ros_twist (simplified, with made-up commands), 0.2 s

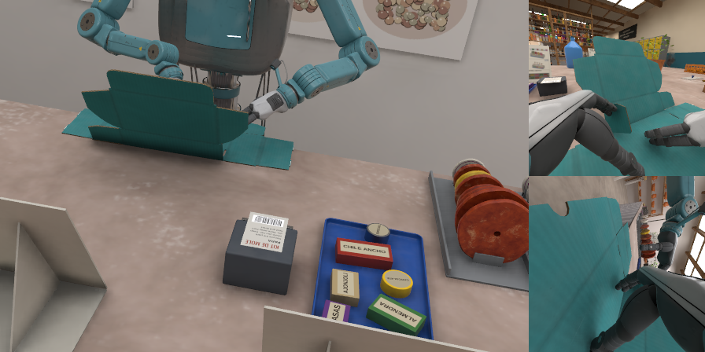R 483 -16 16, 65 -7 -76, 16 99 5, 96, tips 15 -9 123, 20 97 126, 4 106 126. L 502 124 73, -1 -73 -69, -98 15 -15, 96, tips 15 12 123, 21 -104 125, 4 -106 126. Base. Camera 1910 324 747, -87 -6 -50, -14 98 12

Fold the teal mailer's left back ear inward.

right_twist: {linear: {x: 0.004, y: -0.002, z: 0.003}, angular: {x: 0.12, y: 0.61, z: 0.01}}
right_gripper: {position: 0.092}
right_thumb: {thumb_x: 0.000, thumb_y: 0.000, thumb_z: 0.000}
right_index: {index_x: 0.000, index_y: 0.000, index_z: 0.000}
right_middle: {middle_x: 0.000, middle_y: 0.000, middle_z: 0.000}
left_twist: {linear: {x: 0.014, y: 0.041, z: 0.009}, angular: {x: 0.09, y: -0.29, z: -0.11}}
left_gripper: {position: 0.088}
left_thumb: {thumb_x: 0.000, thumb_y: -0.038, thumb_z: 0.009}
left_index: {index_x: 0.002, index_y: 0.045, index_z: 0.007}
left_middle: {middle_x: 0.000, middle_y: 0.041, middle_z: 0.000}
cmd_vel: {linear: {x: 0.000, y: 0.000}, angular: {z: 0.00}}
